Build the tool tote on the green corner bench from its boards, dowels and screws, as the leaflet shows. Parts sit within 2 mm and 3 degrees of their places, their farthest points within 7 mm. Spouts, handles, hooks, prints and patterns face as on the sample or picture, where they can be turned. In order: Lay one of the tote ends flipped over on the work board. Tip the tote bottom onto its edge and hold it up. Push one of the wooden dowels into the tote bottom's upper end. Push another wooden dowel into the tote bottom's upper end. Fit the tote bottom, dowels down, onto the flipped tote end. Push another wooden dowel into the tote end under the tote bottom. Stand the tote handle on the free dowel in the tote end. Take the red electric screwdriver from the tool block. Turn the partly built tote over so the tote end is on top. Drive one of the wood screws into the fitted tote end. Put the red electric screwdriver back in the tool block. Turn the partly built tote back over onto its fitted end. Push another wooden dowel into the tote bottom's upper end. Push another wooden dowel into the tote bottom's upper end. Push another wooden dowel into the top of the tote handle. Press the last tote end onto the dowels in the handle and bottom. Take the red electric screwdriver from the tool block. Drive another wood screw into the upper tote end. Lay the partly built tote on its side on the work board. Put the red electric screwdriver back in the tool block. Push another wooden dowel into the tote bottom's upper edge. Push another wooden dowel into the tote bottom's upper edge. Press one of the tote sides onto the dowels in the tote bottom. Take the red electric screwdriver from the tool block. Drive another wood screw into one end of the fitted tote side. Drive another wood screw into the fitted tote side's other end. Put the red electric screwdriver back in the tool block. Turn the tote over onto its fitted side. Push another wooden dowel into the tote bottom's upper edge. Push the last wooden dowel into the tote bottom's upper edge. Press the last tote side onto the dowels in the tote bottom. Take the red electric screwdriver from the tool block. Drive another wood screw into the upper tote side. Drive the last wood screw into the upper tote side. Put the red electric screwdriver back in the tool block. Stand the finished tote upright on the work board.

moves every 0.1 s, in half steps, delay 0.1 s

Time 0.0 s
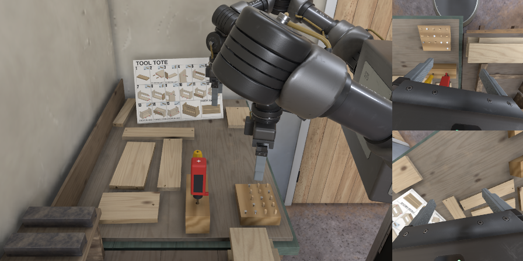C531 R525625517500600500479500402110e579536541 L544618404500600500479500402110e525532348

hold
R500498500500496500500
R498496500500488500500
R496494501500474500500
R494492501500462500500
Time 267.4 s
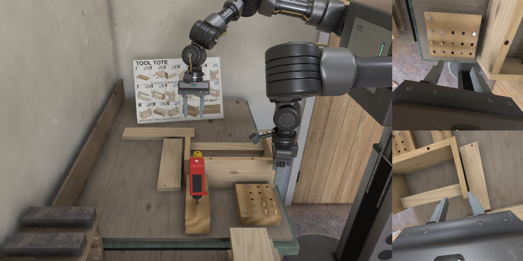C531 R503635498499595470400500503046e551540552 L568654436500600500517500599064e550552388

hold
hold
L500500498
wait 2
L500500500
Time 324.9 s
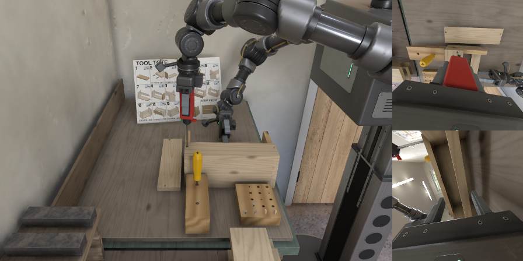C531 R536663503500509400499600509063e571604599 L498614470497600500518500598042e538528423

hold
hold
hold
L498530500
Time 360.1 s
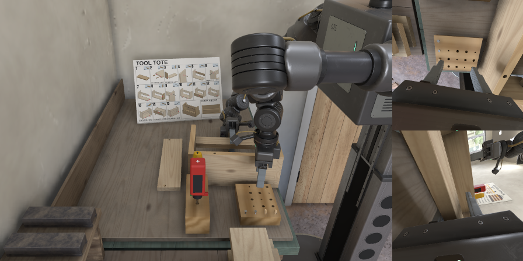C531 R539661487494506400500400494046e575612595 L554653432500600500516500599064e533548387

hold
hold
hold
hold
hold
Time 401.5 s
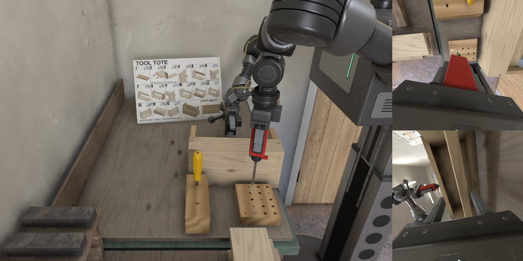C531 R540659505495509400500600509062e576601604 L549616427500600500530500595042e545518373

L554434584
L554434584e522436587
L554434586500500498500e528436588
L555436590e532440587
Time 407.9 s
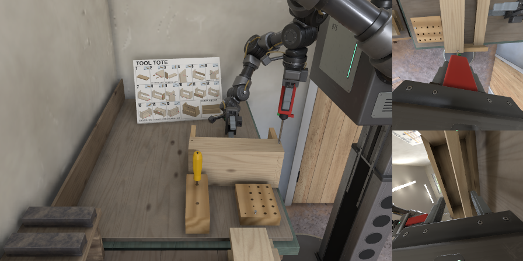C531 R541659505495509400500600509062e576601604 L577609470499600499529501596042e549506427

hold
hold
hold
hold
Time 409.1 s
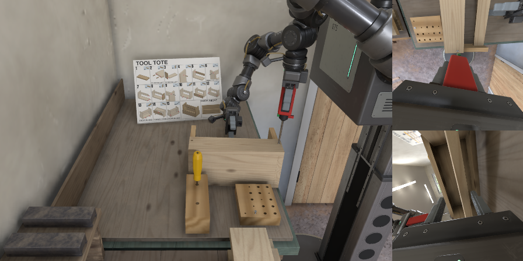C531 R541659505495509400500600509062e576601604 L577610470499600499528501596042e548507427

hold
hold
L498522500
hold
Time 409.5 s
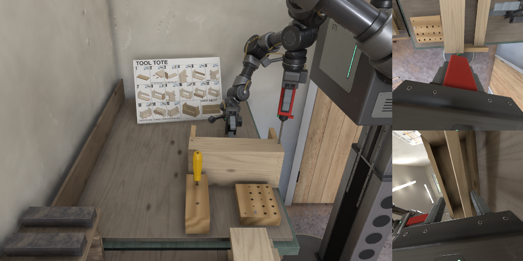C531 R541659505495509400500600509062e576601604 L577610470499600499528501596042e548507427

hold
L500522498
hold
hold
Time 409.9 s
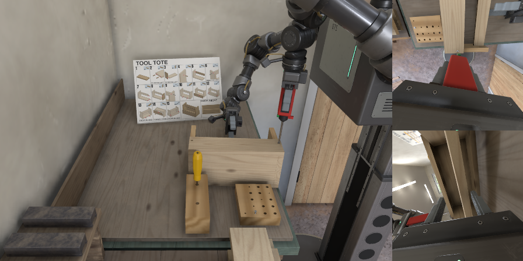C531 R541659505495509400500600509062e576601604 L576610470499600499528501596042e548508427

L498522500
hold
hold
hold
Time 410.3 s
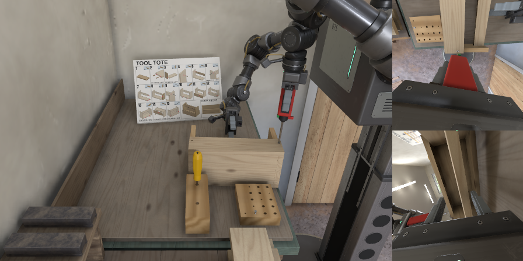C531 R541659505495509400500600509062e576601604 L576611470499600499528501596042e548508427

L500522500
hold
hold
L498522500
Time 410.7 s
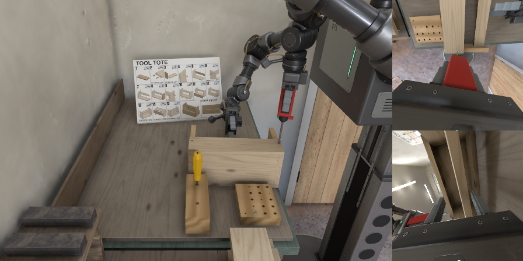C531 R541659505495509400500600509062e576601604 L577611470499600499528501596042e548508428

hold
L498522498
hold
hold
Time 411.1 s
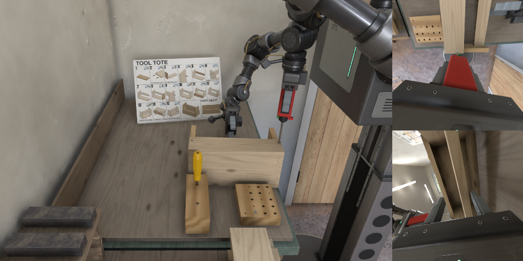C531 R541659505495509400500600509062e576601604 L576611470499600499528501596042e548508428

L500522500
hold
hold
hold
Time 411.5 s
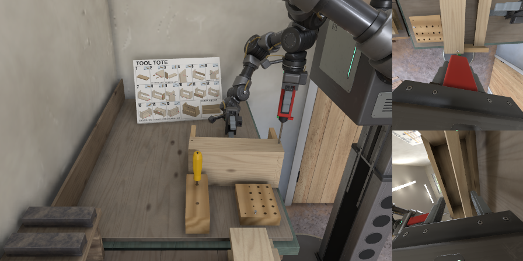C531 R541659505495509400500600509062e576601604 L577611470499600499527501596042e548508428

hold
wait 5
L498512500e496506501
L498504498e499500496
Le500502498
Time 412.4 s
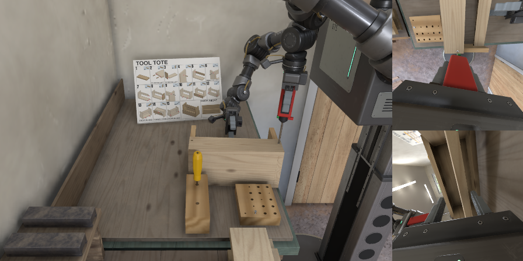C531 R541659505495509400500600509062e576601604 L577611470499600499528501596042e548508428

L500504500
hold
hold
hold
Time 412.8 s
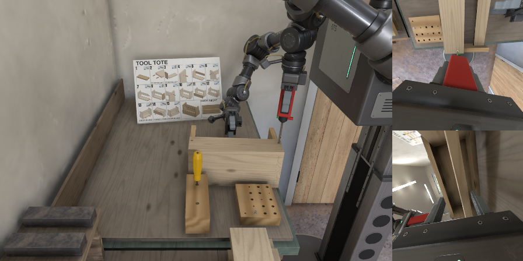C531 R541659505495509400500600509062e576601605 L576611470499600500529501596042e548508427

hold
L498486498
L495472489
L480474457502498500500
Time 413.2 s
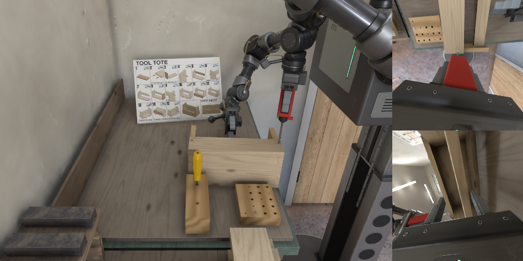C531 R541659505495508400500600508062e576601605 L576610470500600500530501596042e548507427

L466488424500496500500
L456498403500494500500
L452504398e489506388
L453514400500496500500e493514389
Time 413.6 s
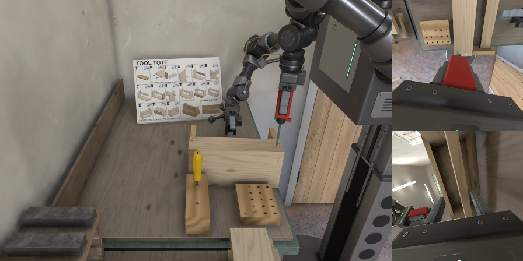C531 R541659505495508400500600508062e576601605 L570607458500600500528500596042e546506410

L454522404498494500500
L457534407498494500500
L457544409500494500500
L457550411
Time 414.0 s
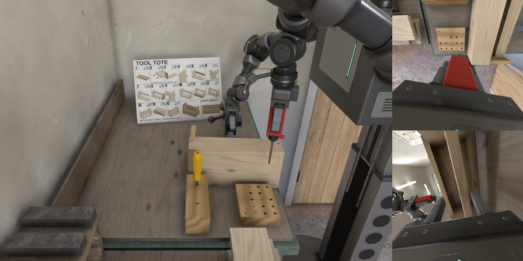C531 R541659505495508400500600508062e576601604 L561612438500600500524500597042e544511388

L460554415500496502500
L465560428498496502500e503558430
L474562446498496500500e500556453
L483554471
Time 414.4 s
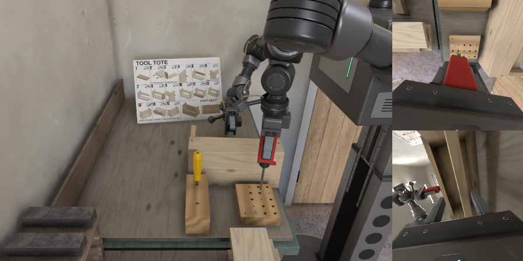C531 R540659505495509400500600509062e576601604 L553622423500600501522499598042e544524369

L493544487
L497526497
hold
hold
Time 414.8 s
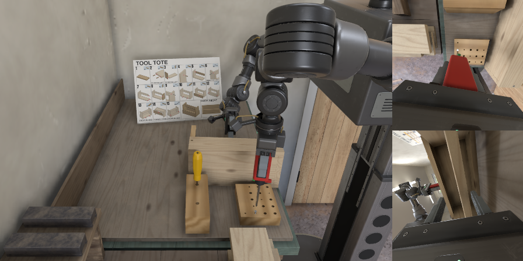C531 R540659505495509400500600509062e576601604 L550633417500600500520500598042e543533365

hold
L500498502
hold
hold
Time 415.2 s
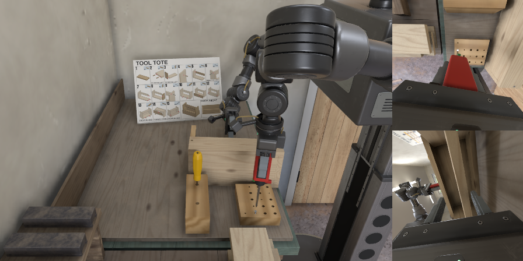C531 R541659505495509400500600509062e576601604 L550633417500600500520500598042e543533365

L500498502
hold
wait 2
L500508498
L502518498
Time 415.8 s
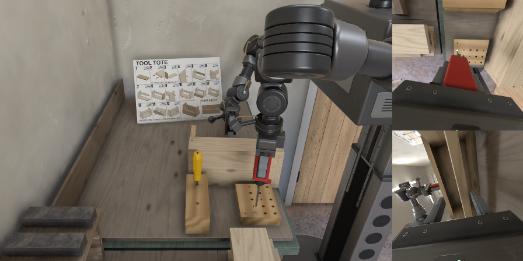C531 R541659505495509400500600509062e576601604 L550633417500600500520500598042e543533366

L502520498
L500516500
L500512500
L500510502
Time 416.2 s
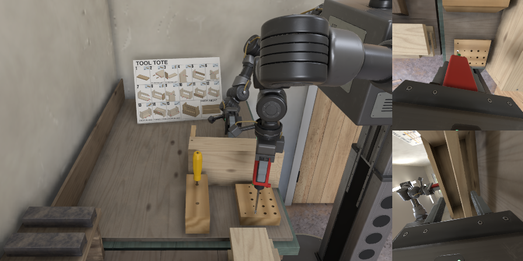C531 R540659505495509400500600509062e576601604 L550637417500600500520500598042e542536366

L502508500
hold
hold
hold
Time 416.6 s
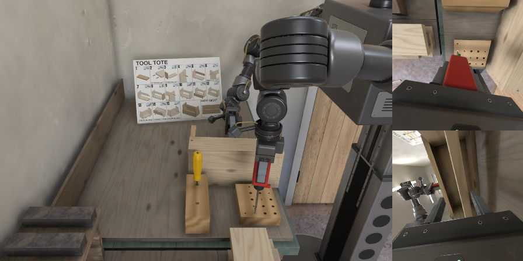C531 R541659505495508400500600508062e576601604 L550638417500600500520500598042e541537366

hold
hold
hold
hold
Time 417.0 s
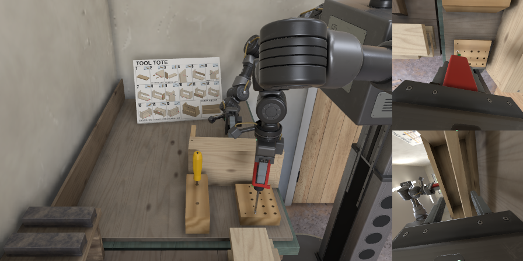C531 R541659505495508400500600508062e576601604 L550638417500600500520500598042e541537366

L500496498
L500486500
L500470500
L500456502
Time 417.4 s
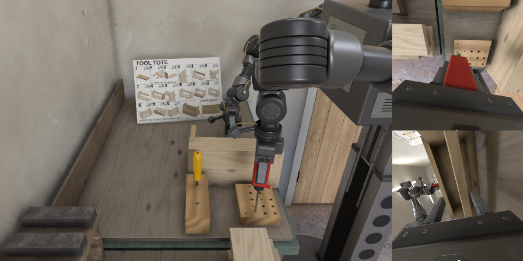C531 R540659505495509400500600509062e576601604 L550637417500600500520500598042e542537366

L500442502
L497434507e520438500
L478432528e514438517
L456436551e503446540
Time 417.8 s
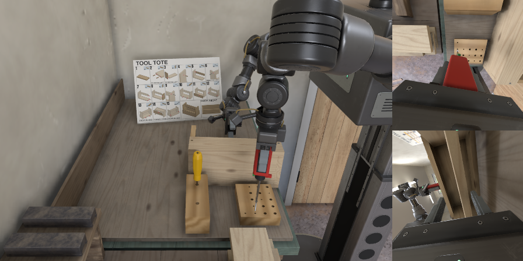C531 R541659505495508400500600508062e576601604 L550628417500600500520500598042e545527365

L440440569e494454557
L432442579e492458563
L432442581e493464569
L432440579e496466573
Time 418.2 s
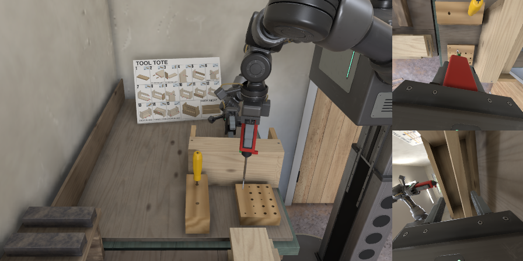C531 R540659505495508400500600508062e576601605 L539615430500600500520500598042e544518375

L433440577e496468575
L433440577e499470578
L432442579e502472584
L432444579
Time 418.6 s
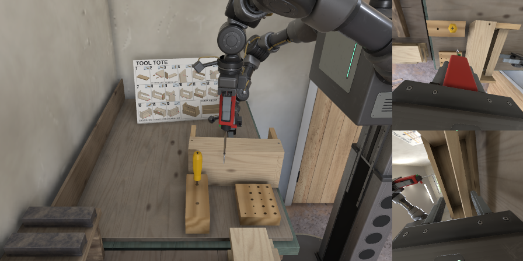C531 R541659505495509400500600509062e576601604 L525603445500600500520500598042e544511391

L432448579
L428456582
L430478581
L435500574
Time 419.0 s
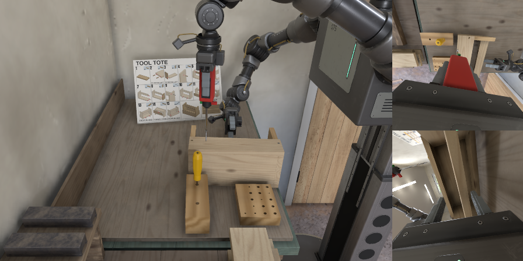C531 R541659505495509400500600508062e576601605 L511593462501600500521500598042e545508411

L456522549
L476532522
L492526502
hold
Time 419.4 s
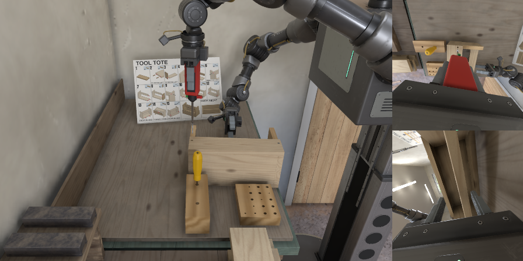C531 R540660505495508400500600508062e576601605 L502596474500600499521501598042e545514427

hold
L502498502
hold
hold
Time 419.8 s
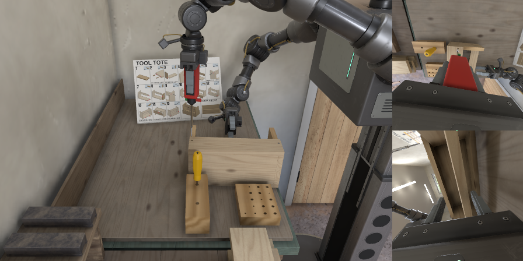C531 R541659505495509400500600509062e576601605 L502597473500600500520500598042e544515427

hold
L501496496
L501496496
hold
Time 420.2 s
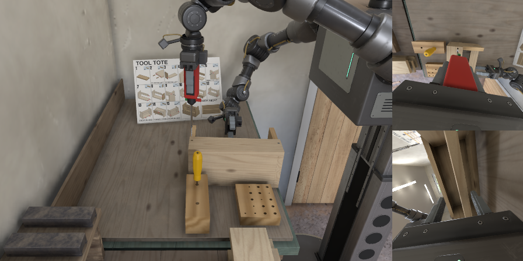C531 R540659505495508400500600508062e576601605 L501597473500600500520500598042e544515427

L502498500
hold
hold
L502510500
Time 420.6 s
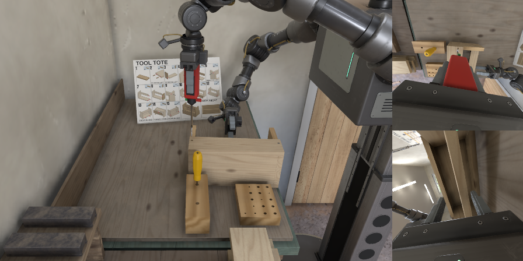C531 R540659505495508400500600508062e576601605 L502597473500600500520500598042e544515427

L502520502502500500500
L501522504
L500518502
L500516500
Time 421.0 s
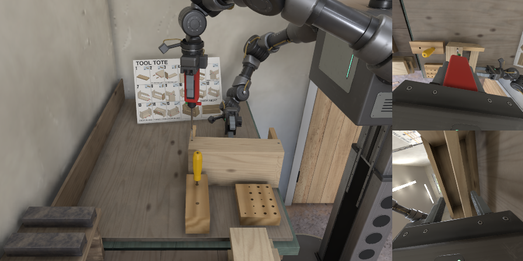C531 R540659505495509400500600508062e576601605 L502600473500600501520499598042e543517426

L502512500
L502506500
hold
hold
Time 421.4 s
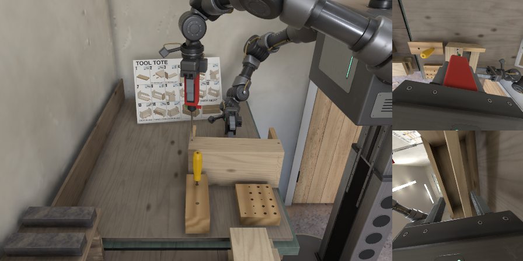C531 R540659505495508400500600508062e576601605 L502603473500600501520499598042e542519426

hold
L500506500
L502516500
L502520500
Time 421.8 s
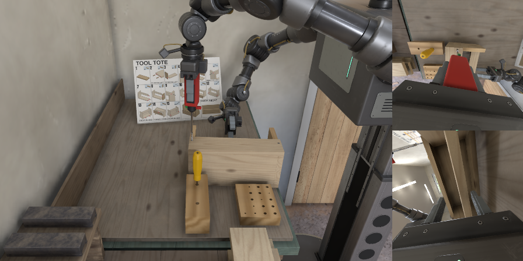C531 R541659505495508400500600508062e576601605 L502605473500600501520499598042e542519426

L500516498
L500516498
L500522500
L500526500
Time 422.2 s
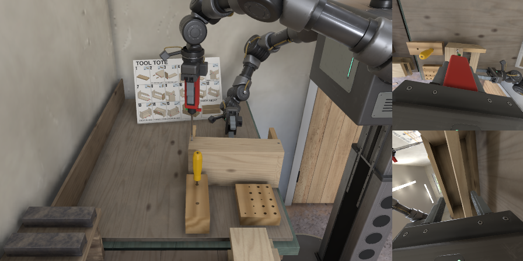C531 R541659505495509400500600509062e576601604 L502606473499600501520499598042e541521426

L498530500
hold
L498530500
L498530500
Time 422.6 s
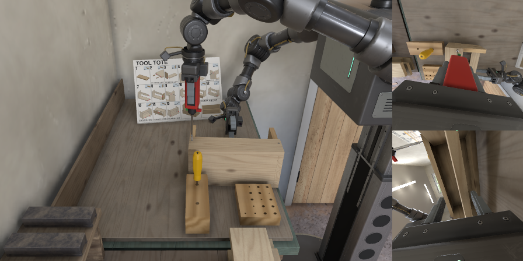C531 R541659505495509400500600509062e576601604 L502606473499600501520500598042e541521426

L498530500
hold
L498530500
hold
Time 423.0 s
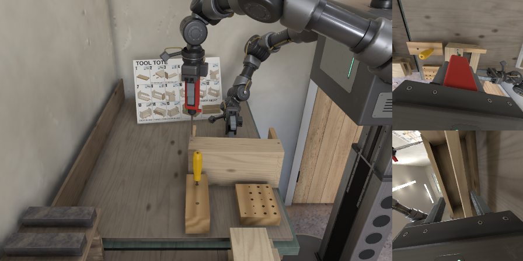C531 R541659505495509400500600509062e576601604 L502607473499600500519500598042e541521426

L498530500
hold
hold
hold
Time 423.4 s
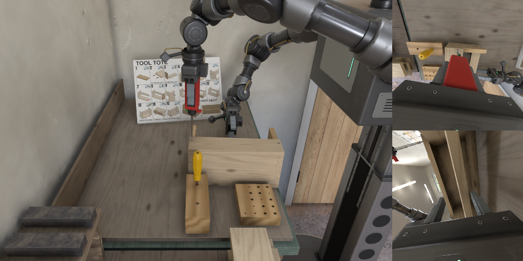C531 R541659505495509400500600509062e576601604 L502607473499600500519500598042e541521426

L498528500
L498528500
L498528500
L498528500
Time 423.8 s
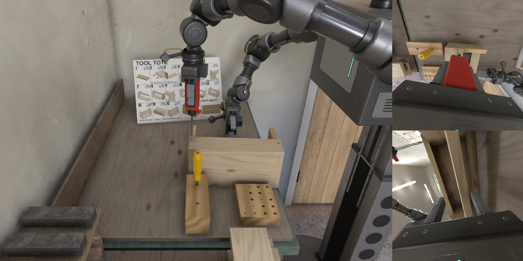C531 R541659505495509400500600509062e576601605 L502607473499600500519500598042e541522426

hold
L498528500
hold
hold
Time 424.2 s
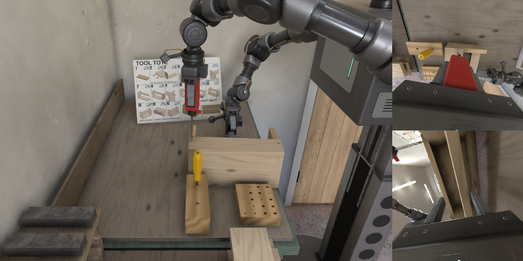C531 R541659505495509400500600509062e576601605 L502608473499600500519500598042e541522426

L498528500
hold
hold
hold
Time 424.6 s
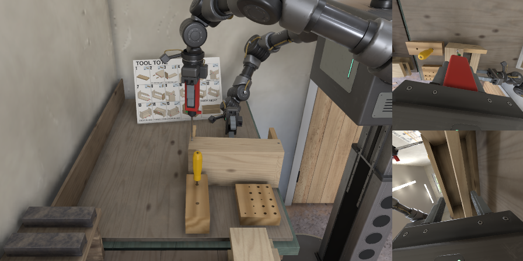C531 R541659505495509400500600509062e576601605 L502608473499600500519500598042e541522426

L498526500
L500526500
L500526500
L498526500
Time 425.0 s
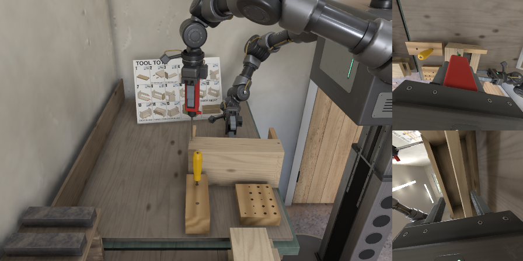C531 R541659505495508400500600509062e576601605 L502608473499600500519500598042e540522426

L498526500
hold
L500526500
hold
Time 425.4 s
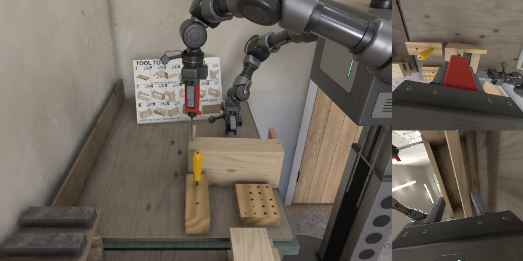C531 R541659505495509400500600509062e576601605 L502609473499600500519500598042e540523426

L498526500
L498526500
hold
hold
